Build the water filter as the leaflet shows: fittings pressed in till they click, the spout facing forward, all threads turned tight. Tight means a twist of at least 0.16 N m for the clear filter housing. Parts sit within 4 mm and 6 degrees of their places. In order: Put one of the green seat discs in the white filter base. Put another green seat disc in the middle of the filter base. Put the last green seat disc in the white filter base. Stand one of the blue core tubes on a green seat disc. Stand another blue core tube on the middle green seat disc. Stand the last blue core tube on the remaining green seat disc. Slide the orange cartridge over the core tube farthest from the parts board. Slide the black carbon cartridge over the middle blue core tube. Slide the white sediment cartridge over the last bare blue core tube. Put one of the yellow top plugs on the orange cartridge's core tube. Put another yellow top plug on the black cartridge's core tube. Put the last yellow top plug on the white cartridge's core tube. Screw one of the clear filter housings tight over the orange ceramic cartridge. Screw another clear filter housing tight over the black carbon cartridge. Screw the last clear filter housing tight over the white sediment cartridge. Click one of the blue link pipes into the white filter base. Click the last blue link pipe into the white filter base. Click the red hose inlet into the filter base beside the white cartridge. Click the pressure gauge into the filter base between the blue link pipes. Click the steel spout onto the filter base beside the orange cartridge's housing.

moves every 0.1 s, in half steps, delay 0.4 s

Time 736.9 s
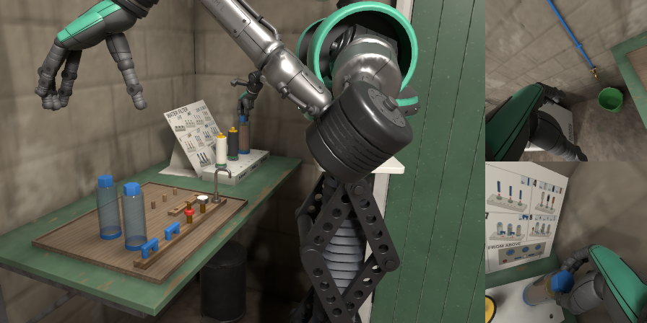C518 R501576686498600501463498593032t514525624i524571625m507572625r490541559l479541554e567546601 L450519388501600500600499492096t515512623i521394624m504394625r487393622l472396602e535523363

R502500501500496500500t502505500i499498500m499498500r500499507l500499506
R500500500500482500500t502514498i499493499m500494499r500499504l500499504
R500500500500472500500t502522494i499489498m499490497r499500500l500500501
R500500500500478500500t502524493i499488497m500489496l501501498
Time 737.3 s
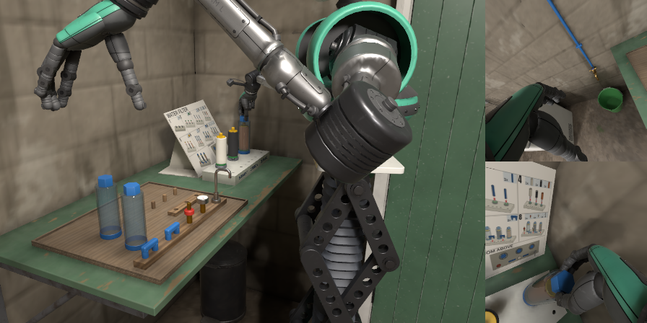C518 R501576686498600502476498597034t513523624i524572625m507573625r490541559l479540553e566546601 L450519388501600500600499492096t515512623i521394624m504394625r487393622l472396602e535523363

R500500500500490500500t501523493r500500497
Rr500500497l501501498
R499500502500502500500l500500498
R499500502500518500500r500501497l500500498
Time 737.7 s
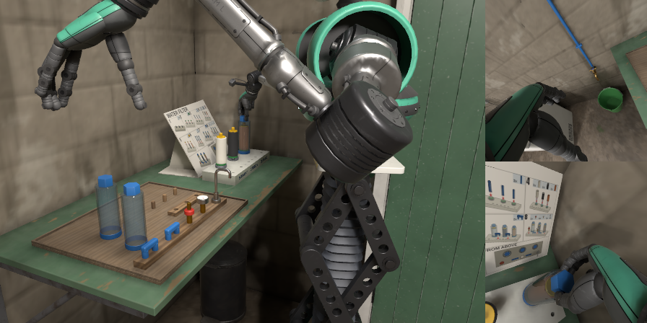C518 R501576686498600501463498593032t515525625i524572625m506572625r490540562l478540557e568546601 L450519388501600500600499492096t515512623i521394624m504394625r487393622l472396602e535523363

R500500500500532500500t501517495i499491498m499492498l500500499
R500500500500524500500t501506499i500497500m500497500r500500501l501500500
R500500500500508500500t501500500i500501500m500501500l500500501
Rt501499500i500502500
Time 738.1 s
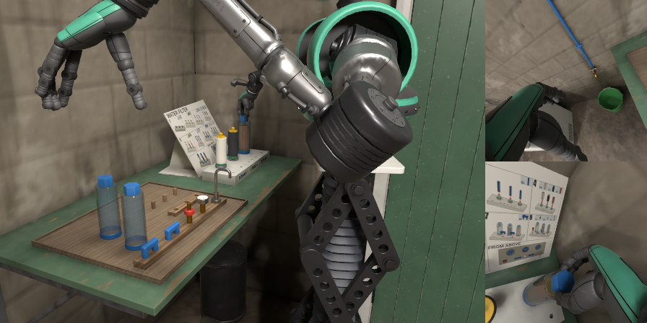C518 R501576686498600501463498593032t514524624i524571625m507571625r490540559l479540554e567546601 L450519388501600500600499492096t515512623i521394624m504394625r487393622l472396602e535523363

R500500500500496500500t502505499i499498499m499498499r500500507l500499506
R500500500500484500500t503514497i499493499m499493498r500500504l501499504
R502498501500472500500t503521495i499489498m499489497r500501500l501500500
R502498501500476500500t502523494i499488498m500489497r500500497
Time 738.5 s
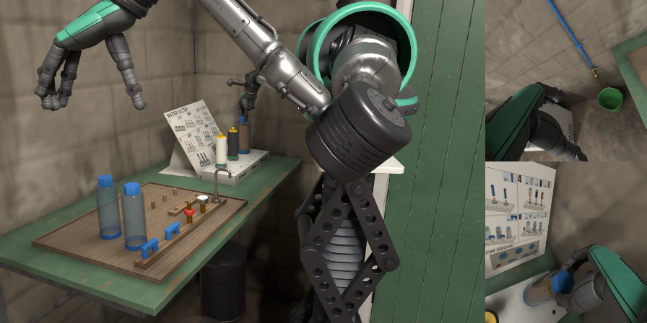C518 R501576686498600502476498597035t513523625i524572625m507573625r490540560l479540554e566546601 L450519388501600500600499492096t515512623i521394624m504394625r487393622l472396602e535523363

Rr500500497
Rr500500497l500500498
R500500500500502500500t500523493l500500498
R500500500500518500500r500501497l500501498
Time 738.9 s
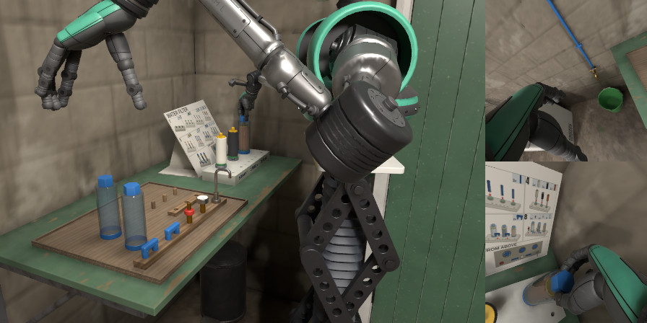C518 R501576686498600501463498593032t515524624i524572625m506571625r490541562l479540557e568546601 L450519388501600500600499492096t515512623i521394624m504394625r487393622l472396602e535523363

R500500500500532500500t500517495i499492498m499493498r500500498l500500499
R500500500500524500500t501506499i500497499m500497499r500500501l500500501e495496501
Rt502499500i500501500m500500499
Rt502499500i500502500m500501500
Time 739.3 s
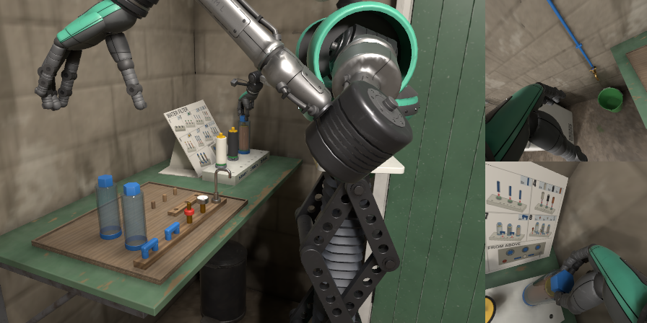C518 R501576686498600501462498592032t515524624i524571625m507571625r490541559l479540554e568546601 L450519388501600500600499492096t515512623i521394624m504394625r487393622l472396602e535523363

R500500500500496500500t502504500i499499500m499499500r500500507l501499505
R500498500500482500500t502514497i499494499m499494499r500500504l501499503
R500498500500472500500t502521495i499490498m499490498r499500500l501500500
R500500500500478500500t502523494i499489498m500489497
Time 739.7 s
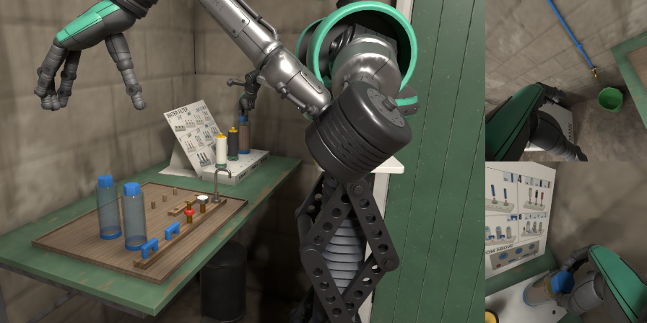C518 R501576686498600502476498597035t513523624i524572625m507573625r490541560l478540554e567546601 L450519388501600500600499492096t515512623i521394624m504394625r487393622l472396602e535523363

R500498500500490500500t501522494m500490497
Rr500500497l500500498
R500500500500502500500t500522494l500500498
R500500500500518500500r500501497l500500498
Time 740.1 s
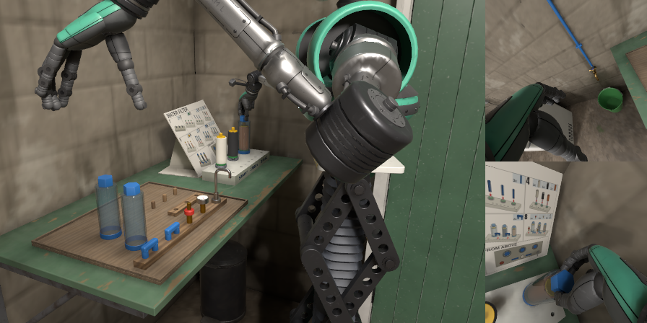C518 R501576686498600501463498593032t515524624i524572625m506571625r490541563l479540557e568545601 L450519388501600500600499492096t515512623i521394624m504394625r487393622l472396602e535523363

R500500500500532500500t500517496i499492498m500493498
R500500500500524500500t501506499i500497499m500497499r500500501l500500501
Rt502499500i500501500m499500500
R500500500500500500500t502499500i500502500m500501500
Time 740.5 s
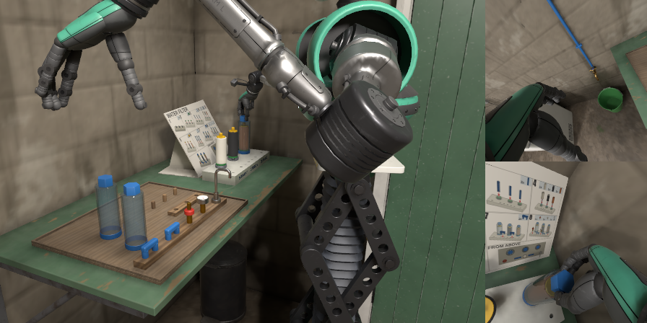C518 R501576686498600501463498593032t514524624i524571625m506571625r490540559l479540554e568546601 L450519388501600500600499492096t515512623i521394624m504394625r487393622l472396602e535523363

R500500500500496500500t502505499i500499500m500498500r500500506l501499505
R500498500500482500500t502514497i499494499m500494498r500500504l501499503
R502498501500472500500t502522494i499490498m500490497r500501500l501500500
R500498500500478500500t502524494i499489498m500489497r500500497
